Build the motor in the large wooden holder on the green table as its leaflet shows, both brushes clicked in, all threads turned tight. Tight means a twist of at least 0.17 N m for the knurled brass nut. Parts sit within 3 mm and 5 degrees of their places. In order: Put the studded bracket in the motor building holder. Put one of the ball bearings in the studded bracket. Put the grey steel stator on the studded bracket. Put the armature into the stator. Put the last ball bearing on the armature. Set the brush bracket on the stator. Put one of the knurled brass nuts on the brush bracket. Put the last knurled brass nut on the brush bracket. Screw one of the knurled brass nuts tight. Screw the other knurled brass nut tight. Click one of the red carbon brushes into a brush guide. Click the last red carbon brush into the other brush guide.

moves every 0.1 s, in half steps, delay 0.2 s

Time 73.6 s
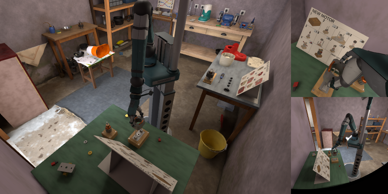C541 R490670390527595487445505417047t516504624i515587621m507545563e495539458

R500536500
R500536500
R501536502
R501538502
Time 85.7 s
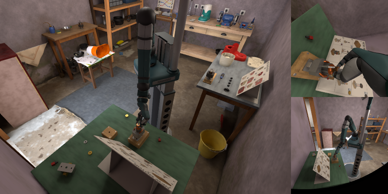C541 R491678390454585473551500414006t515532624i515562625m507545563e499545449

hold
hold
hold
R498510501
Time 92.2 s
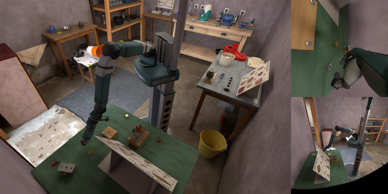C541 R402709382438579499502500400018t516523607i517570608m506544574e453584440

R500502500
R502512499
R502522499
R502530499
R502534499
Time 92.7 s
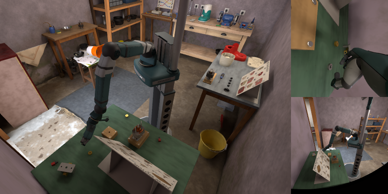C541 R403710382438579499502500400019t516523607i517570608m506544574e453585440

R500530500
R500520500
R500510500
hold
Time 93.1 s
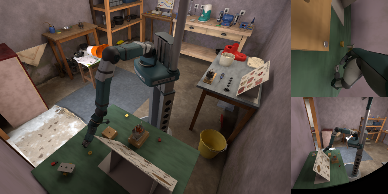C541 R403716382438579499502500400019t516523607i517570608m506544574e452591439

hold
Rt501505500i500495500
hold
Ri501495500
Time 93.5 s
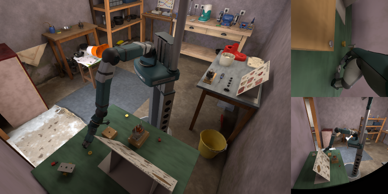C541 R403718382438579498502500400018t516523607i517570608m506544574e452592439

Ri501495500
Rt500502500i500495500
Rt500502500i500495500
Rt500503500i500495500
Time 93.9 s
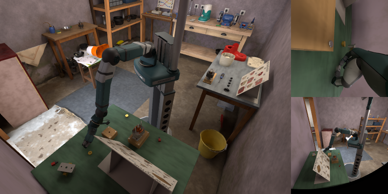C541 R403717382438579498502500400010t517528607i518563608m506544574e452592439

Rt500499499i500499499
Rt501502498i501498498m500500498
Ri501497498m500500497
Rt500501500i500499500m500500497
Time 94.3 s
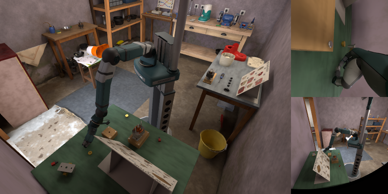C541 R403717382438579498502500400009t517529606i518561607m506544574e452592439

Rm500500497
R500502500m500500497
Rm500500497
hold
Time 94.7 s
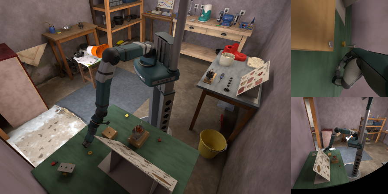C541 R403717382438579498502500400008t517529606i518562608m506544570e452592439

R500498500t500501499i500498499
R500486500t500502499i500497499m500500498
R501472502t500501499
R512462505t500500499i500498499
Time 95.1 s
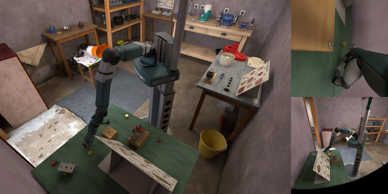C541 R403717382438579499502500400008t517529606i518562608m506544568e452592439

R525458510500498500500m500500501
R547454520500496500500
R569448531500492500500t500502500
R583444538500490500500
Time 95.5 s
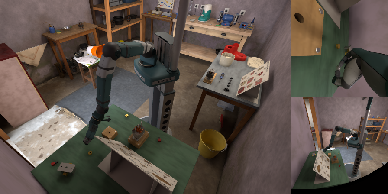C541 R408708384438579497504500400009t517529606i518561607m506544567e455582440

R587440539500490500500i500497499
R587438537500490500500t500502499m500500499
R587436530502488499500t500503498i501496498m500500498
R590436519502484499500i501495498
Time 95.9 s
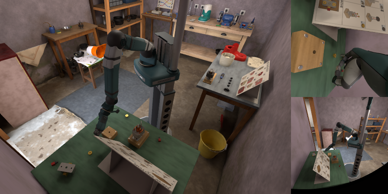C541 R424697391438578493510499401008t517530607i518562608m506544567e462570442

R594438510500482500500m500501498
R599444498500480500500m500501498
R601450489500478500500m500501498
R605458484502476499500
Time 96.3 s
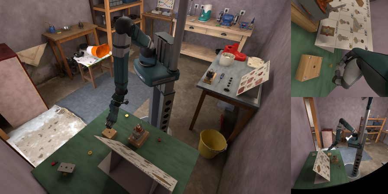C541 R443684394439578486522500402008t518530607i518562608m506544565e473556446

R609466483501474498500
R614474486499474498500
R615482488499472498500
R611492490500474500500
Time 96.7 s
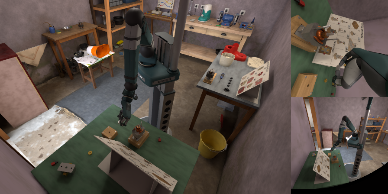C541 R468675391443578475541500409008t518530607i518562608m506545564e489546450

R600500496500476500500
R576512498499482498500
R549518499499488498500
R527514499t500502498m500500499
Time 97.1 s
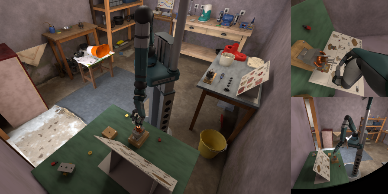C541 R487675389448578466555500416008t518530607i518562608m506545564e498545450

Rt500501499i501497499m500500501
Rt500500499m500499502
Rm500499503
Rm500499503
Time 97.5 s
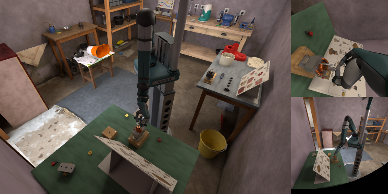C541 R490676389449579464557500418008t518530607i518562608m506545564e499546448

hold
hold
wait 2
R501506502
R501512502
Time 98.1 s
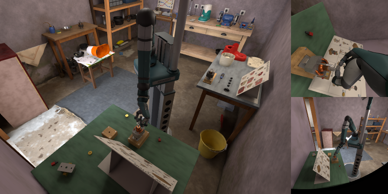C541 R490676389449579464557500418008t518529606i519562608m506544567e499546448

R500514500
R500514500
R499514502
R499514502
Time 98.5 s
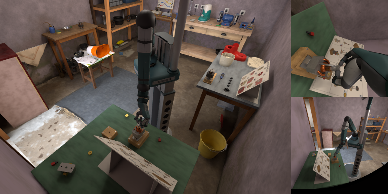C541 R491679389450579464557500418008t518529606i519562608m506544567e499548446

R500512500
R500512500
hold
hold
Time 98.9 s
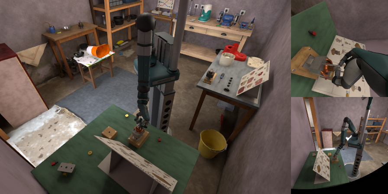C541 R490682389449579465557500418008t518529606i519562608m506544567e499550444

hold
R500490500
R500478500
R500472500
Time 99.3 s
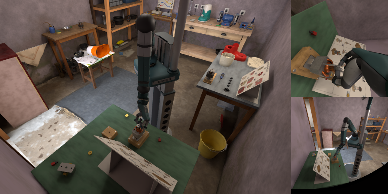C541 R490682389449579465557500418008t518529606i519562608m506544567e499551443

R501474502
hold
R498496501
R498500501501500502500
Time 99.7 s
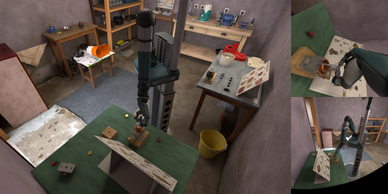C541 R491677390449579464557499418008t518529606i519562608m506544567e499547447

hold
hold
R500502500502500499500
R499506498
R499510498
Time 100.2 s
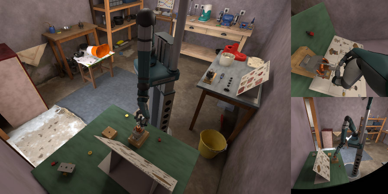C541 R490677390449578464557500418008t518529606i519562608m506544567e499547447

R500514500
R500514500
R500514500
R500514500
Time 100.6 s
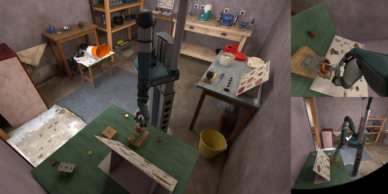C541 R490679389449579465557501418008t518529606i519562608m506544567e499548446

R501514502
hold
R500502500
hold
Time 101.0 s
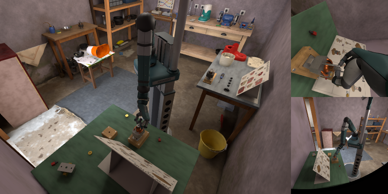C541 R490682390449579465557501418008t518529606i519562608m506544567e499551443

hold
Ri500499499
Rt501500500i500499500
Rt500498500i500502500
Rt500495500i500505500
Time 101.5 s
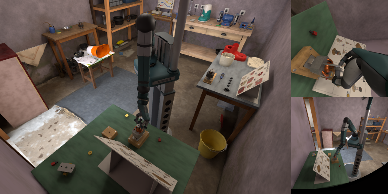C541 R490682389449579465557501418008t518529606i519562608m506544567e499551443

Rt499495500
Rt499498500i499505500m500500503
Rm500500505
Rt500501500m500500505
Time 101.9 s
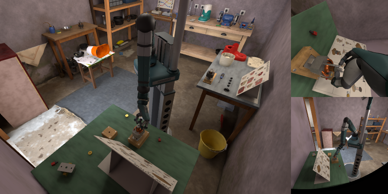C541 R490682389449579465557501418014t518525606i519566608m506544567e499551443

R500496500m500500504
R500490500
R500478500
R500464500m500500501
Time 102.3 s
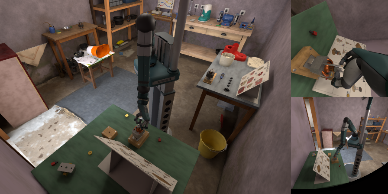C541 R490682389449579465557501418015t517525607i518568608m506544573e499551443

R501460502
R499462502
R498474501
hold
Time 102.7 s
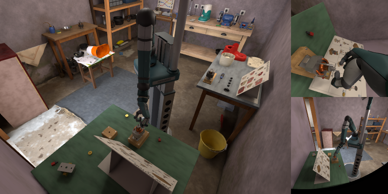C541 R490676389449579465557500418015t517525607i518568608m506544574e499545449

hold
R500500500
hold
Rt500500501i499501502
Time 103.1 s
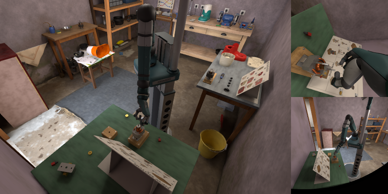C541 R490672389449579465557501418015t517525607i518568608m506544574e500543452

Rt501494508i498508510
Rt500482516i497522516
Rt501471516i499529513
Rt500470508i500524505
Rt498481501
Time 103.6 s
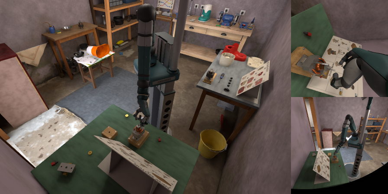C541 R490672389449579465557501418027t518519615i515579619m506544574e500543452

Rt497492499i500507499
Rt497496499
Rt499498499
hold
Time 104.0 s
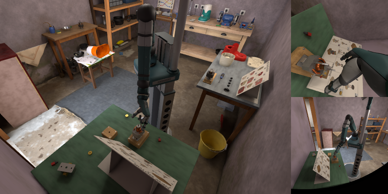C541 R490672389449579465557501418069t516489624i515605624m506544574e500543452

hold
hold
hold
R496498501499502498500t500502501i500497501
R482496501499506498500t500518502i500482502
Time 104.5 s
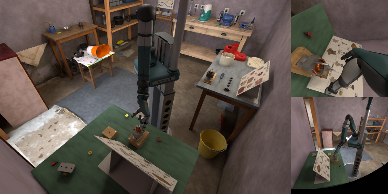C541 R490672389449579465557501418071t515488623i515606623m506544574e500543452

R464494504501512498500
R434492508503520495500i500487500
R408490511502528493500t500501500i500498500
R390488513502536491500t500514500i501485500m500500498
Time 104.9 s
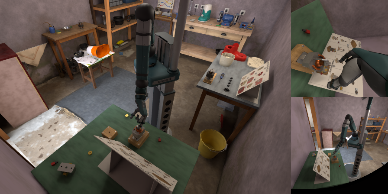C541 R485672390449580469552500415047t515504625i515589626m506544574e498542453

R381488514503540489500t500508500i500493500m500500499
R378490502505540486500t501517499i501485499m500500497
R379490483503538487500t500494500i500508500m500500501
R383492459503534487500t500492500
